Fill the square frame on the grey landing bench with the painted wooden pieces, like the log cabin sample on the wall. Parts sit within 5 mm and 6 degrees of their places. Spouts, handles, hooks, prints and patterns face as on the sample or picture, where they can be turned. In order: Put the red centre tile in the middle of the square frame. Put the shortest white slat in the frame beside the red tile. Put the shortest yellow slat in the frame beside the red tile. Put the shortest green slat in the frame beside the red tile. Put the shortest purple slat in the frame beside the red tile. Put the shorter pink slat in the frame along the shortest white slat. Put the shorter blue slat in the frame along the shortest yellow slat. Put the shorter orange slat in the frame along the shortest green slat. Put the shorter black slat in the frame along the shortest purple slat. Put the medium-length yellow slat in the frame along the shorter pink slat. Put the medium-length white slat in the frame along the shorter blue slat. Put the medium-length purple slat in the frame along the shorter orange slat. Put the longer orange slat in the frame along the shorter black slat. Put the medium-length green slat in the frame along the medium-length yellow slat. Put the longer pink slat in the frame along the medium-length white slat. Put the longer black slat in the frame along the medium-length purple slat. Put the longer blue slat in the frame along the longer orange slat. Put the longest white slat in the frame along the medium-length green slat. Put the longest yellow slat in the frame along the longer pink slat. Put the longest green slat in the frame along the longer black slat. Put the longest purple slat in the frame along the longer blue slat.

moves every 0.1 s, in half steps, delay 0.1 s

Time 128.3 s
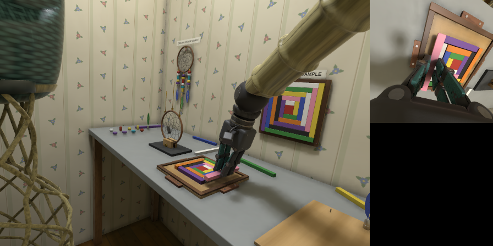C511 R535558394485597521440474576015e554435283

R498508501498500501500
R498516501
R497516502
R493512504
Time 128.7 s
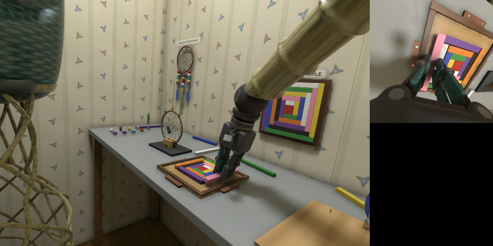C511 R535561394485597520440475576015e556435285

R493508504
R497506502
hold
R498500501500500500511
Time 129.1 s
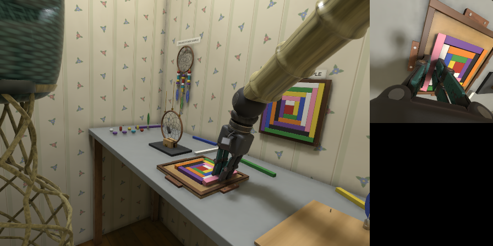C511 R534562395485597520440475576015e556435287

R498500501
hold
hold
R498496501
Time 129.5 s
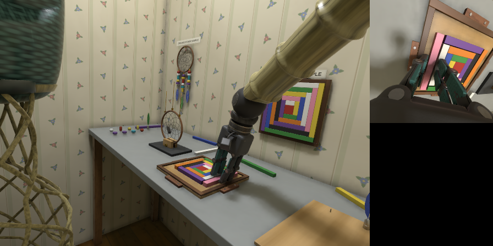C511 R534562395485597520440475576027e557435287

R499486503
R497476511
R492470540500498500503
R486468574501496497503
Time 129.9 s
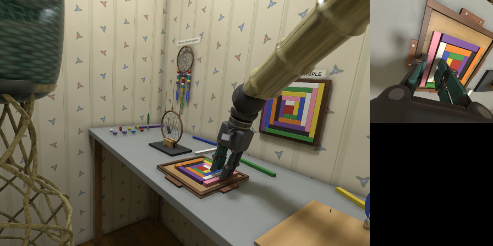C511 R534558398484597520440474575029e557434289

R482474605501490497500e537486604
R477484620502484496500
R473492624504480495500
R472498623504478495500
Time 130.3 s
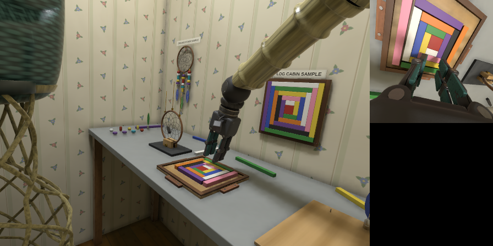C511 R529554423485597520431475568030e565431316

R467504623503476493500e518496648
R466506624500476493500e509502649
R465508622499474491500e498502651
R465508622498472489500e490498649
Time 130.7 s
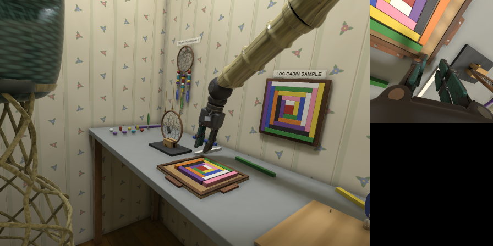C511 R522556449486597518419479554030e567430349

R461506620498472489500e481502645
R460506618498472489500
R458506619498470489500
R458506619495470489500e455504638
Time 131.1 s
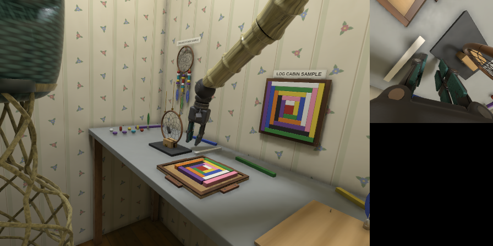C511 R514557475490599513407486535030e561430380

R456506620495470489500
R455506619495472489500
R455502619496472490500
R453500618495472491500e434528603
